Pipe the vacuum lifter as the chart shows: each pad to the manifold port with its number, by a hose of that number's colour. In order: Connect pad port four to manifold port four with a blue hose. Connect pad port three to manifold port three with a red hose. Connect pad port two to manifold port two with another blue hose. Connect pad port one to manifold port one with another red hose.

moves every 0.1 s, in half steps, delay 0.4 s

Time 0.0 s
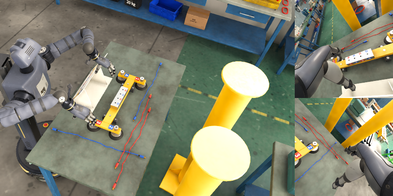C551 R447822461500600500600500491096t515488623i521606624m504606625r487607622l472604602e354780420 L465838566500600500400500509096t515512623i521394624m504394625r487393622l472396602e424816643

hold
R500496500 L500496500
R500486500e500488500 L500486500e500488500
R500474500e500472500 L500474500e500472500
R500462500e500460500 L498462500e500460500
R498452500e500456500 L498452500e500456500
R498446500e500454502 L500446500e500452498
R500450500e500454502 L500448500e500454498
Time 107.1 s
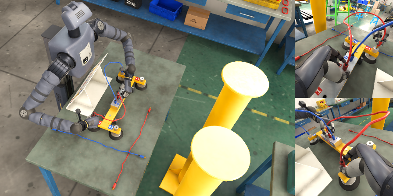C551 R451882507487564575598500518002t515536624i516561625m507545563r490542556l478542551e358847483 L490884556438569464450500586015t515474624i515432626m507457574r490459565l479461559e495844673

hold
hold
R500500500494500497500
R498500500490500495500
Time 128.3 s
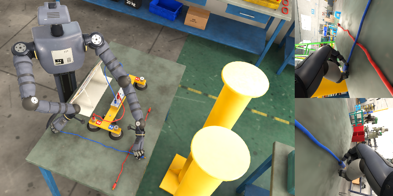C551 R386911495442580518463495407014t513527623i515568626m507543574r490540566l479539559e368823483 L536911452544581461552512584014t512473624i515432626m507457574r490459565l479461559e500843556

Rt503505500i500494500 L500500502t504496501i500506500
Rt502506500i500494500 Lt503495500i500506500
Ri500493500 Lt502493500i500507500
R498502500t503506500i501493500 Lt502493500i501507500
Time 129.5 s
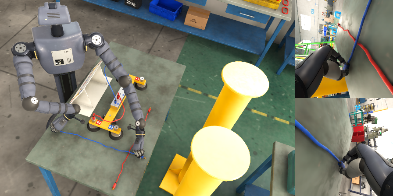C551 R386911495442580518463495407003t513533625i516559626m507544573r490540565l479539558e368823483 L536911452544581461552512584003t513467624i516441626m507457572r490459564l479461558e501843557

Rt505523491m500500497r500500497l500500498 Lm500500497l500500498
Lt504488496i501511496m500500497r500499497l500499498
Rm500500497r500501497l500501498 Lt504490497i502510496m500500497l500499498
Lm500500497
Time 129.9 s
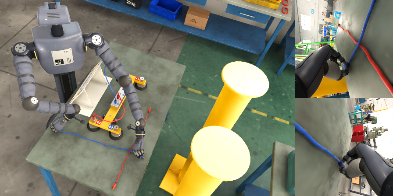C551 R386911495442579518463494407002t512534624i516558626m507544569r490540561l479540555e368823483 L536911452544581461552512584003t513467624i516441626m507456568r490459560l479461554e501843557

Rm500500497l500501498 Lt504489497i501509497m500499498r499499499l500499499
Rm500501498r499501499 Lt504488497i501510497m500499498r499499499
Lt504489497i501509497l500499499
L498500498r500499499
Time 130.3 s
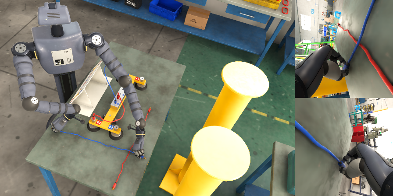C551 R386911495442580518463494407002t512534624i516558626m507544565r491541557l479541552e368823483 L536911452544581461552512584003t513467624i516441625m507456564r490459557l479460552e501843557

Rm500500499r500501499l500501499
hold
R500484500500500496500 L500482500502500502500
R500458500501498494500e488462483 L498454502501498506500
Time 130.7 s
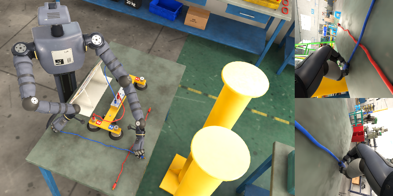C551 R386911495442580518463494407003t512534624i516558626m507545563r490542557l478541551e368823483 L536911452544581461552512584004t514467624i516441625m507455563r490458556l478458551e501843557

R500426496499496488500t506519494i504479492r500501500e474440473 L493424505501496512500
R501404494498492478500t505513496i503485494e457422468 L485406513504494522500
R501392494499490472500t504516495i502482493e441414468 L480394516507490529500t502489497i502510497e557444538
R501392494501490470500t504519494i501480492e434414475 L478392516507490531500t502486496i502512496e547444533
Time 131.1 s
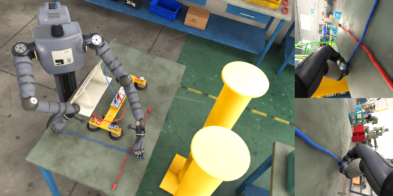C551 R386909495444581518464495407003t512534624i516558626m507545563r490543556l478542551e367822482 L536908452543582462552512584004t515467624i516441625m507455563r490457556l478458551e502843558

R501394490501490468500t504521493i502478491e429416483 L478392516507490531500t502484495i502515495
R503396488499490468500t505523491i502476489 L476394518507490531500t503482494i503517494
R505404486499490468500t506523491i496476488 L469402525507488533500t503480493i503519493
R508416485499488466500t510521492 L463410533507488535500t504477491i504521491
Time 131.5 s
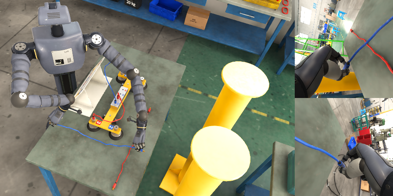C551 R387888494457589514469500405003t514533624i517558626m507545563r490543556l478542550e359807476 L532888455531589467545517588004t515467624i516441625m507455563r490457556l478458551e513834566

R510432481499488466500t512522492i502477490 L452424540508488537500t504477491
R510444477499490466500t510517495i503485495 L444438543508488537500
R513458473499490466500t505513497i501490497e416480516 L435454546509490535500t507480492i496521490
R515470471500488464500t501513496i501489496e421490522 L429466551509490535500t510482493i494521490
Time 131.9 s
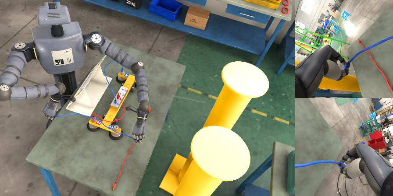C551 R389867491479597511477506403002t510534624i517557626m507545563r490543556l478542550e342790474 L526867460512595473533522592003t514467624i516442625m507455562r490457556l478458551e520824572

R517476470498488464500 L424476555508488537500t513482494
R517480470498490464500t499512496 L424480559508488537500t514480493i500520491e511488553
R515482469500490464500 L422480559506488537500e511480555
R515484467500488464500t500514496i502486495 L422482559509490535500t513478492i499520491
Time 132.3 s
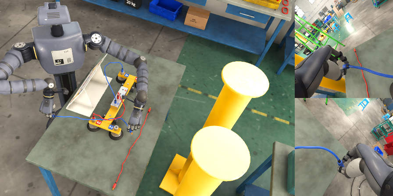C551 R393856485507599510489510401004t518533625i516558626m507545563r490543556l478542550e320783477 L510854471486597479517523596000t508464623i519443625m507455562r490457556l478458551e525819583

R517484468497488466500t501516495i503484494 L422482561509490535500i498521490
R517484468497488466500t502519494i503482493 L422482559508488537500
R517484468500490464500t503521493i504480492 L422484559508488537500i502519492
R517484468500490464500t503523491i504478490 L422482561509490535500t505476491i503517493
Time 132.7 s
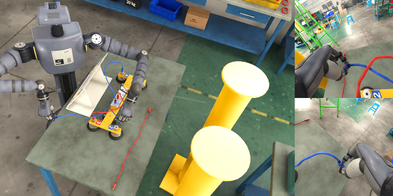C551 R397852479529595510499511401004t516532625i516558626m507545563r490543556l478542550e308785482 L495850482466592482504521598001t512465624i522443625m507455562r490457556l478458551e527817592

R517484470498488464500t502524491i503476489 L420482560509490535500t501483494i501511496
R517484468498488464500t505524491 L420484560508488537500t496489497i502510497
R517486468500490464500i501476489 L422486559507488535500t496489497
R517486470499490466500t509523491 L426486555507490533500
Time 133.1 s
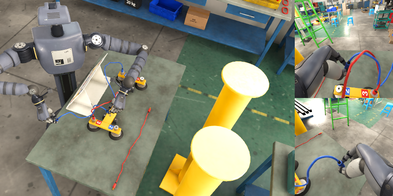C551 R402848472551585512510508401003t515533625i519558626m507545563r490543556l478542550e296790488 L477846495445582483491514599003t520467625i516443625m507455562r490457556l478458551e528813602

R512490477501492474500 L441488545507492527500
R510492483500494482500t509521493i502479491 L459490532504494520500
R505496490499498488500t508517494i501483493 L476496518503498512500t502493498
Rt508512497i499488496 L491498505502500504500t501495498m500500501l500500501
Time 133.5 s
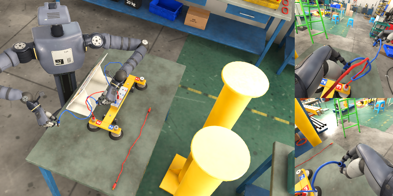C551 R407844465570569517520503402002t511534624i518557626m507545563r490543556l478542550e290795493 L460842508427566481480506598003t515466625i516442626m507455562r490457556l478458551e528809611

L498500500t500500501i499499502m499501512r500503510l501503509
R502500500i502489496 L500500500
Rt502513496 Lt500499501i500501501
Lt500497500i501504499
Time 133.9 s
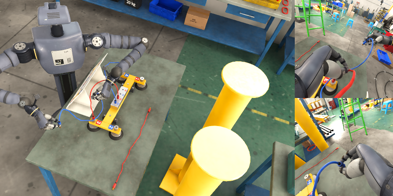C551 R409842462578560519524500403003t513533624i517557626m507545563r490543556l478542550e289798494 L452840514420557481476500597000t515460623i517448624m507455562r490457556l478458551e527807615

Rt499513496 Lt500496500i501505499
Lt500495500
Lt500494500i500505499
Lt500493499
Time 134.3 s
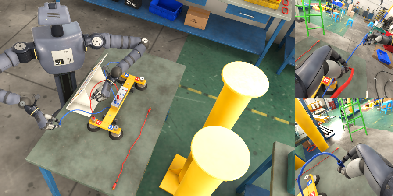C551 R409842462578560519524500403004t517532625i516558626m507545563r490543556l478542550e289798494 L451840514420557481476500597000t515460624i517448626m506456574r490460566l479461560e527807615

Lt501494498
Lt502486494i502514495m500500498r500499498l500499498
Lt503478490i504522490m501500497r500500497l501500497
Lt503476489i505525488m501500497r500500497l501500497
